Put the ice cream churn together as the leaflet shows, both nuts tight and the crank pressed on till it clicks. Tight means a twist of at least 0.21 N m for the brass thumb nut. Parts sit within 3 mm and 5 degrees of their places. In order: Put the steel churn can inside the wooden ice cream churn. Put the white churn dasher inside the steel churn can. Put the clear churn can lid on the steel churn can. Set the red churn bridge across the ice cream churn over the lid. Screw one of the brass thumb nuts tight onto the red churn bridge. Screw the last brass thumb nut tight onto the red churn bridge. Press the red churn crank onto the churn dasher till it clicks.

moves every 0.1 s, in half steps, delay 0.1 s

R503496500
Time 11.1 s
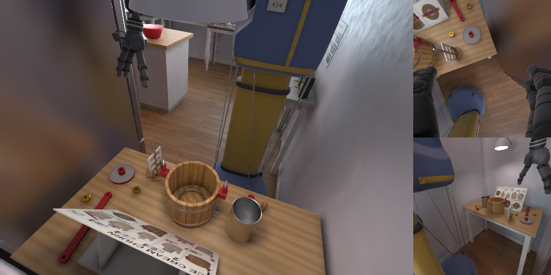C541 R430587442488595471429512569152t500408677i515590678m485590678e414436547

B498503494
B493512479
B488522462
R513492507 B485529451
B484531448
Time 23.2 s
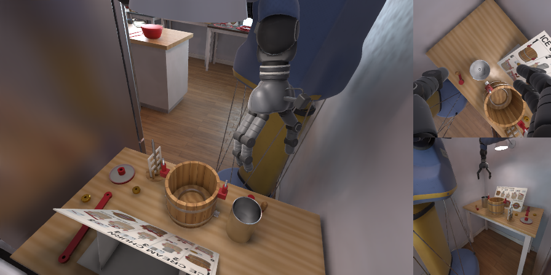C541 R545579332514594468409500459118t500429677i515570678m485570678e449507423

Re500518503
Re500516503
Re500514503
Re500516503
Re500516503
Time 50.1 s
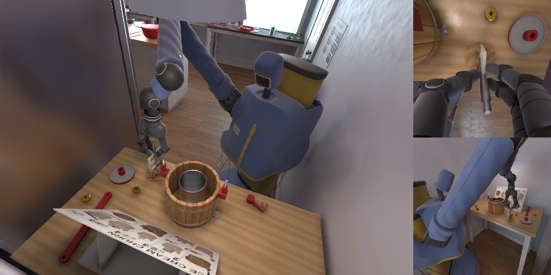C541 R457647393495600503408494539006t500485677i515514679m485514679e464539501

Rt500505497i500496498m500496498
Rt500511495i500492496m500492496
Rt500515493i500490495m500490495
hold
Rt500514494
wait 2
R503476500
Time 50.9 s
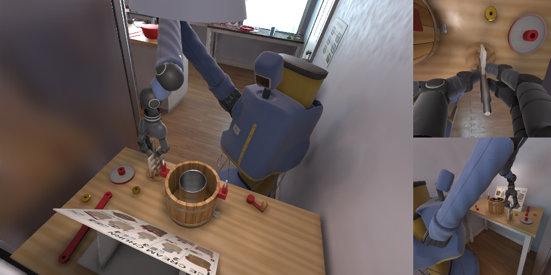C541 R457647393495600503408494539003t500487676i515513677m485513677e464539501

R503454500
R504444499e530476503
R504444499
R504446499501502501500
R503448500501504501500
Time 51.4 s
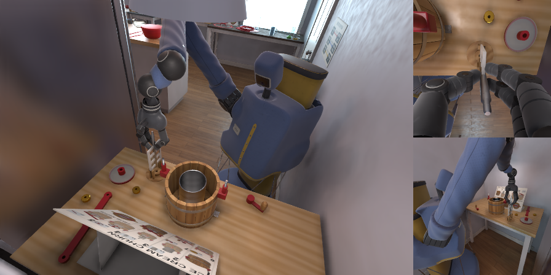C541 R458634393495600503408494539003t500487676i515513677m485513677e471533503

R511448503500514500500
R524448506499524499500e536476508
R542454508500532500500e549468510
R556460509500534500500e535478509
R562464506500536500500
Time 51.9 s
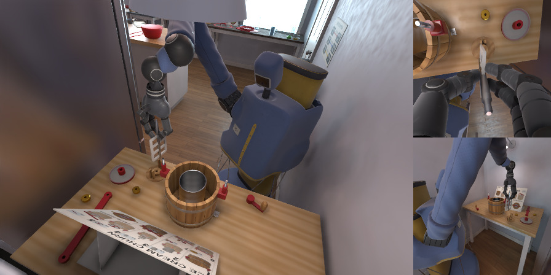C541 R466621395496600503420495559003t500487676i515513677m485513677e481526505

R562466504500536500500
R565468498501534499500e534480499
R566468492500534497500e543476497
R565466485500536500500
R559466479500536500500
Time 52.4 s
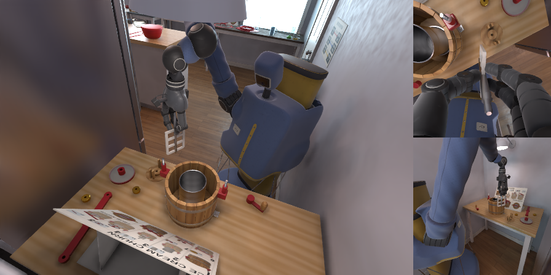C541 R483612394497600504444495583003t500487676i515513677m485513677e490521505

R556466469500534497500e540486475
R552468465500534497500e548482470
R551466458500536500500
R542468451500536500500e539490454
R534472445500534500500e551490449
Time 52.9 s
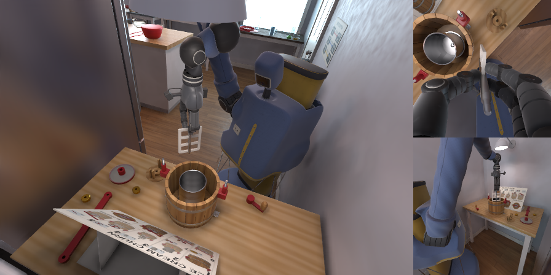C541 R496604384500600505476495597003t500487676i515513677m485513677e502518495

R530472441500534500500e544496442
R522474438500536500500e539502436
R515478433500536500500e548502433
R510482433500534500500e545506430
R505488434500534500500e534514427
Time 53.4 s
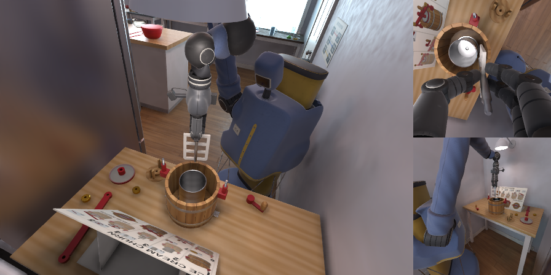C541 R501598366502600506509494599003t500487676i515513677m485513677e516517477

R498500438501532501500e521518433
R496514447501530501500e510518448
R497524470500524500500
R499528490499514501500
R500516500499508501500
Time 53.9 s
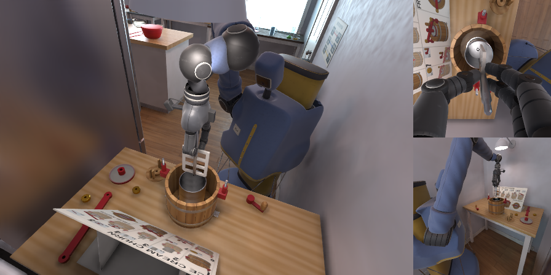C541 R500602355503600506533493594003t500487676i515513677m485513677e516521465

hold
hold
hold
R500506500
R497518500499502499500
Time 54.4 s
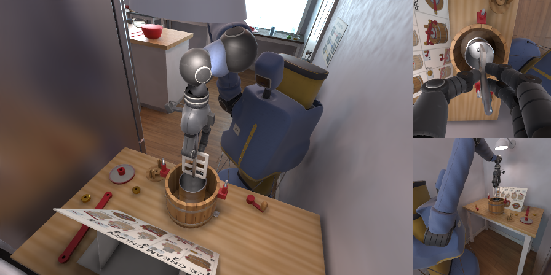C541 R500604355503600506535493594003t500487676i515513677m485513677e514522465

R497534500499504499500
R499546501
R503554500
R503556500
R503560500
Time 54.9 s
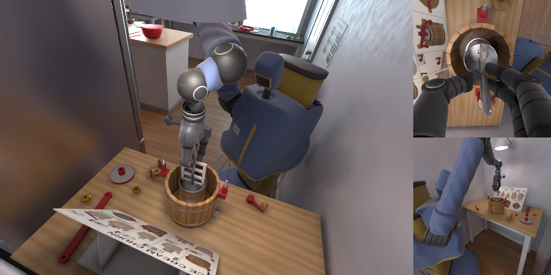C541 R499617355503600505536494593003t500487676i515513677m485513677e499527466

R506560500
R503560500
R503556500t500512495m500489496
R503550500
R503542500
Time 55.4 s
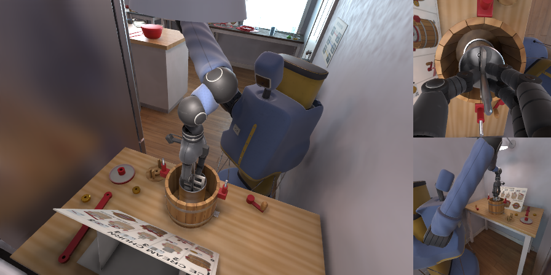C541 R499634355504600506536494593003t500487676i515513677m485513677e487534464

R503530500
R503522500
R503518500
R501518499
R501518499
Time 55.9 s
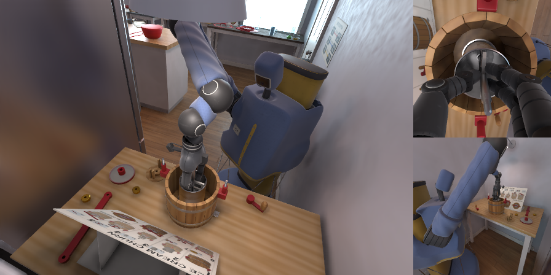C541 R499641355504600505536494593003t500487676i515513677m485513677e482538462

R503516500
R503508500
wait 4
R503500500
hold
hold
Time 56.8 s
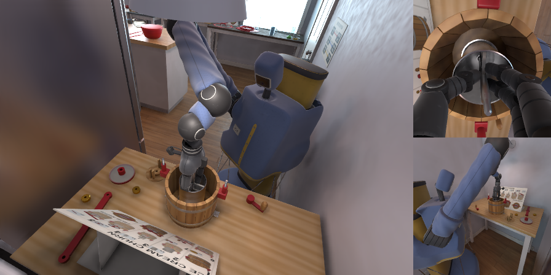C541 R499644355504600505536494593003t500487676i515513677m485513677e481539462

Rt500509497i500493498m500491497
Rt500503499i500498499m500497499
Rt500499500i500501500m500501500
Rt500498500i500502500m500502500
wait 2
R503500500
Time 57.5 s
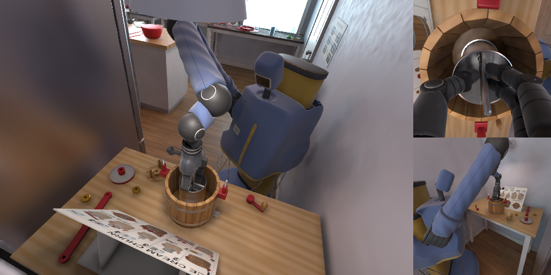C541 R499644355504600505536494593008t500484676i515514677m485515678e481539462

Ri500502500
Rt500500499
R503496500
R503490500i500503501
R503476500
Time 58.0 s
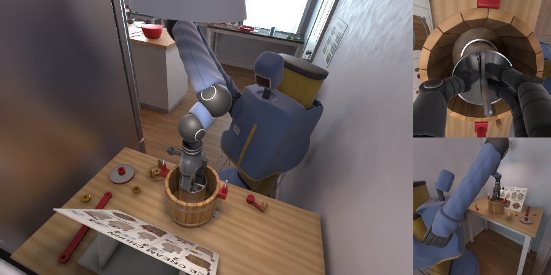C541 R499644355504600505536494593008t500484676i515514677m485515678e481539462

R503462500t500495500i500508501m500505500
R503442500t500490501i500510501m500510500e536472508
R503426500
R504416499t500494501
R501416499
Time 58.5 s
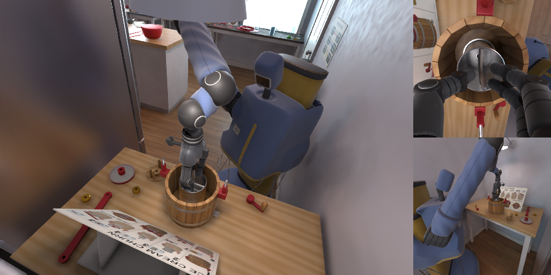C541 R499629355504600505536494593026t500475676i515524678m485524678e491531465

R501430499
R504450499
R504474499
hold
hold
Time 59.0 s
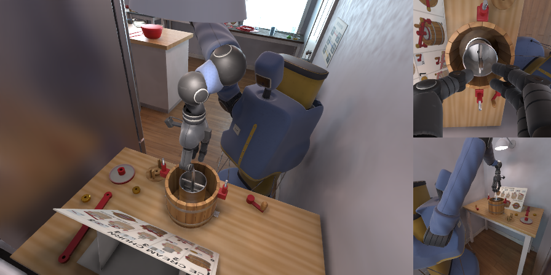C541 R499615355504600505536494593029t500473677i515525678m485525678e500527466

R503498500
Rt500499500i500501500m500501500
Rt500490503i500510502m500510503
Rt500469507i500530506m500529506
Rt500454504i500548503m500551503
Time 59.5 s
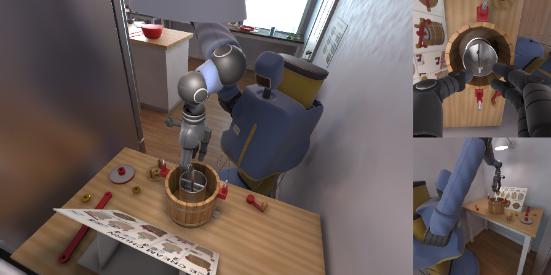C541 R499615355504600505536494593041t500467679i515531680m485531680e500527466

Rt500450497i500548498m500551497
Ri500536494m500536494
Rt500479494
hold
Ri500503499
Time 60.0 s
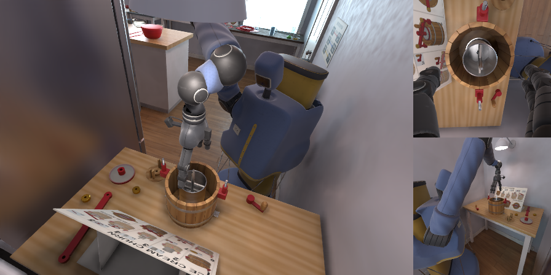C541 R499615355504600505536494593152t500409677i515589679m485589679e500527466

R501496501t500504500i500497500m500497500
R498482504494502505500t500513500i500489500m500489500
R493472507487502509500t500512500i500489500m500489500
R475480517482502510500t500510499i500490499m500490499
R455500524478504511500t500507499i500490499m500490499
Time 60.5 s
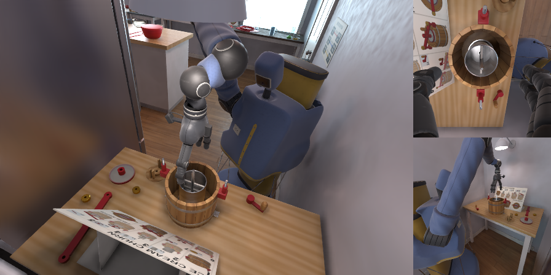C541 R498612356499600499537501593136t500420677i515578679m485578679e496525474

R436520533475504514500t500507500i500489500m500489500
R427530538474504515500t500506500i500488500m500488500e418520597
R423538539474506515500t500507500i500488500m500488500e422524596
R423542539475506514500t500507500i500489500m500488500e427528589
R423544539479506513500t500508500i500488500m500488500
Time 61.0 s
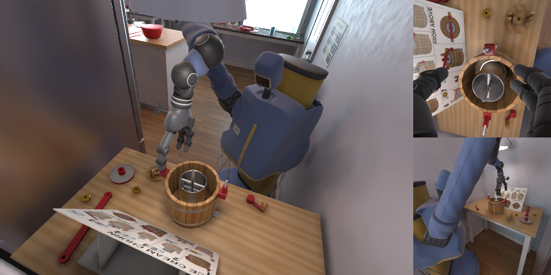C541 R478620365485596476540528587107t500431677i515561678m485561678e475531499

R423544539482506510500t500508500i500488500m500488500
R421546538487506506500t500509500i500488496m500488495
R421546538491506505500t500509500i500488490m500488490
R421548538496506504500t500510500i500487483m500487483e456534544
R423546537499506501500t500509500i500491486m500495492e462532539
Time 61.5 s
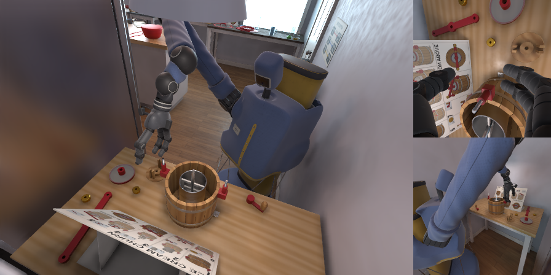C541 R455633376477591464542542580074t500444677i515541671m485540671e460541516

R423546537501506499500t500512493i500497493m500497493e463534530
R421550535506506498500t500512488i500499498m500498497
R423550534510506496500t500512484
R426552531513508494500t500508494i500498499m500498498
R432554529515508492500t500503504i500496499m500496498
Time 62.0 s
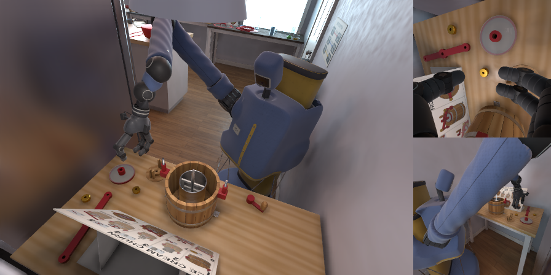C541 R432647386478593470548537580048t500463662i515534660m485534661e451550520

R442556525517506493500t500497504i500499500m500500499e483520469
R464550516517506493500t500501494i500501500m500501500
R486540505514504495500t500502495i500499500m500499500
R499522501t500500496i500501500m500501501
R501506501t500500498
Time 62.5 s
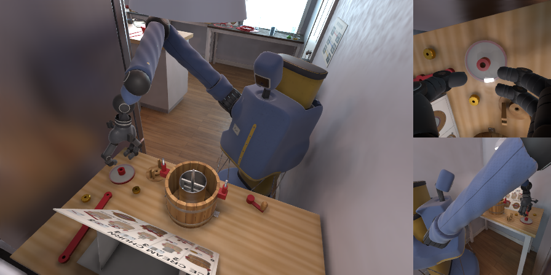C541 R421661391484597484554523581045t500465661i515532660m485533659e448553513

hold
hold
Rt500500499
hold
R501496499
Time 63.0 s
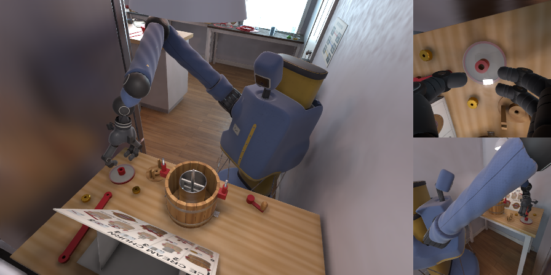C541 R421662392483597484554522581045t500465659i515533660m485533660e447554512

R503494497
hold
hold
hold
R497508497507500493500
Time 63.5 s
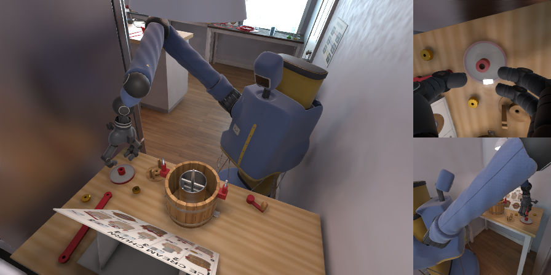C541 R421662391483597484554522581046t500465659i515533660m485533660e447553512

R495520494513500488500
R491530490518502484500
R489532491519502483500
R492530491517500483500
R498528494516500485500
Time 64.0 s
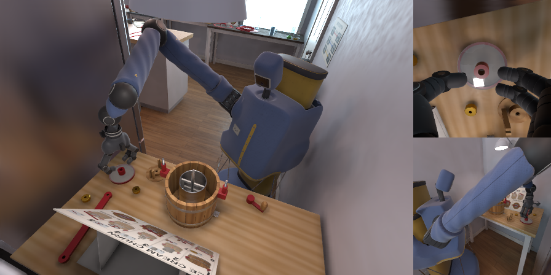C541 R418670390499600500556501583046t500465659i515533660m485533660e446558496

R500526497510500491500
R501526499e494514478
R501524501
R503520500
R501512499
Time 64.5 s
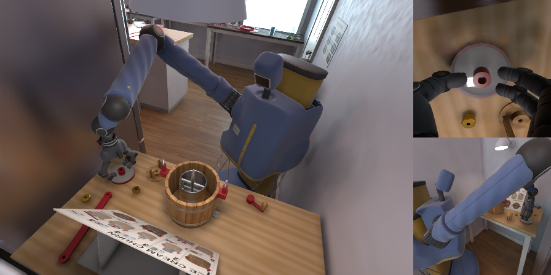C541 R418677390503600504556495583046t500465659i515533660m485533660e445561490

hold
hold
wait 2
R503498500t500503500i500497500m500497500
R504498502t500500501i500499500m500499500
Rt500503499i500497499m500496499
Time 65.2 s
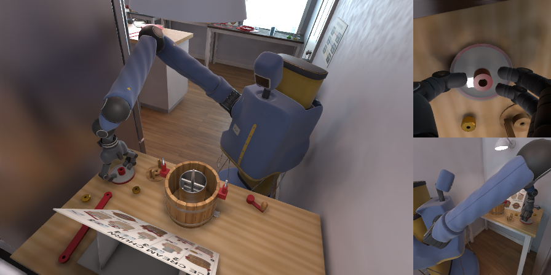C541 R418678390503600504556495583043t500466659i515532660m485532660e444561491

Rt500506500i500495500m500495500
hold
Ri500496500m500495500
Rt500503500i500496500m500495500
Ri500496500m500495500
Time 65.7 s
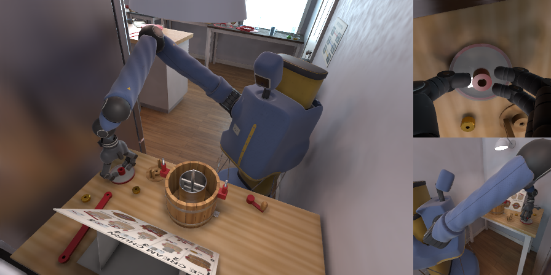C541 R418678390503600504556495583032t500472659i515527660m485526660e444561491

Rt500503500i500496501m500495501
Rt500503500i500496500m500495500
Rt500504500i500495500m500495500
Rt500504500i500495500m500495500
Rt500499500i500495500m500500499
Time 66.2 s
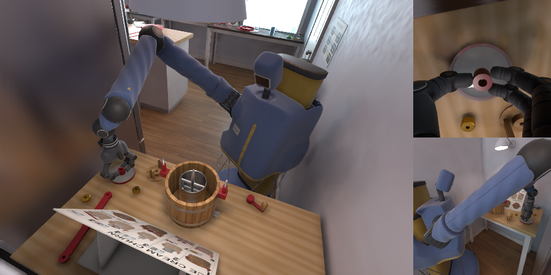C541 R418678390503600504556495583021t500476659i515520660m485520661e444561491

Ri500495500m500500499
Rt500503498i500499499m500497498
Rt500507497i500498498m500494498
hold
Ri500497498
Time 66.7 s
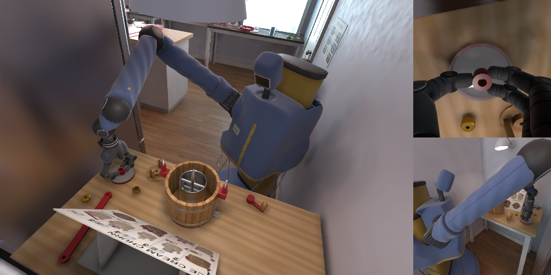C541 R418678390503600504556495583019t500477658i515518660m485518660e444561491

Rt500506497i500496498m500495498
hold
hold
R501484499
R503468500
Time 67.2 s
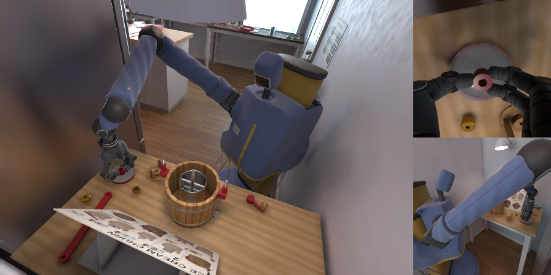C541 R418677390503600504556495583018t500477658i515518660m485518660e445561491

R504454502494504505500
R504442502485510510500
R503426503479514513500t500506497i500495497m500493497
R504414502476518516500t500507497i500494497e507476577
R507406499475520514500t500508497m500492497e511474576
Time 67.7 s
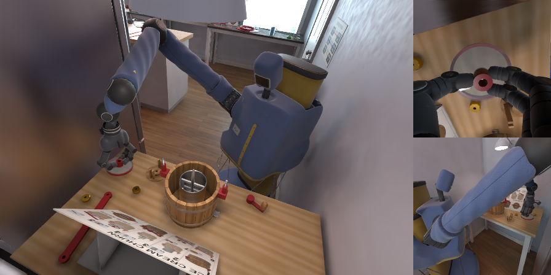C541 R418660390493599490564512576018t500477658i515518660m485518660e447555506

R510400499475520511500e511480573
R513398499477520510500e515482567
R516398497477520507500m500492496e518482556
R526398490480520505500
R536402487483520502500
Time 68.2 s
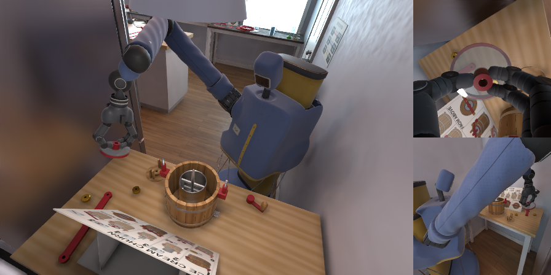C541 R421635389482594473574532559018t500477658i515518660m485518660e451549521

R554412479484520501500
R565424474487520498500e527474500
R578438468490520495500e528472486
R588454464492520494500e523478474
R593468460495520491500e522482464
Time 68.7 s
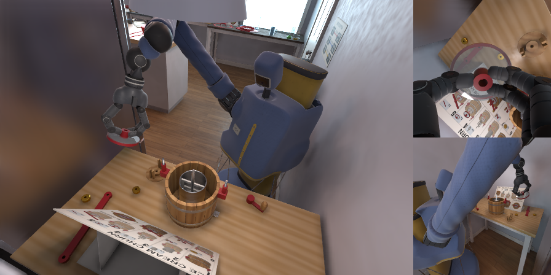C541 R440613381477591465586536537018t500477658i515518660m485518660e460540521

R596476460498520489500e521482454
R596484460501520486500e522484446
R597490459502518485500e522486440
R596496457507518483500e524488431
R596500457510520481500e526490424
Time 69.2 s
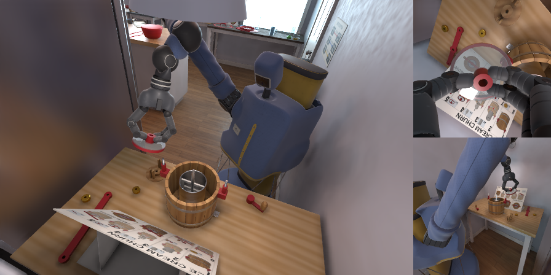C541 R467610370482594470595524520018t500477658i515518660m485518660e468535505

R597502456511520479500e543482422
R596506457514520480500e556478421
R593508460518520478500e549488414
R584514462521518479500e546494413
R571524466520516480500e546496422
